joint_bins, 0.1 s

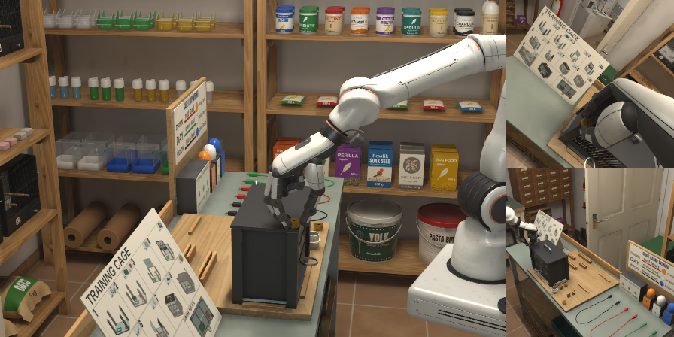R joints -46 -17 125 -27 43 15, 399 328 243, -1 0 -100, 87 49 0, 16, tips 22 48 176, 34 85 178, 8 86 177, -14 61 80, -31 60 72. Torso joints 516. Base. Camera -323 1701 889, 49 -81 -32, -86 -52 -1

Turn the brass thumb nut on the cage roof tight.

119 132 124 103 145 164 2 128 128 128 128 128 128 128 128 128 128 128 128 128 128 128 128 128 128 128
